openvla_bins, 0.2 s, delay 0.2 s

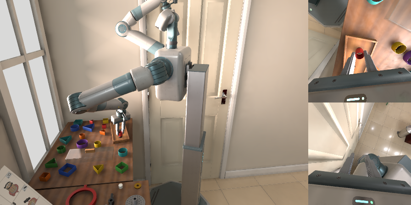R 159 -505 1428, 40 78 47, 34 35 -87, 41. L -252 224 1449, -13 83 55, -81 23 -54, 32. Base. Camera 807, -2 -93 -38

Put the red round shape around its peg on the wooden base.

128 128 128 128 128 128 83 128 121 125 128 128 128 83 128 128 128
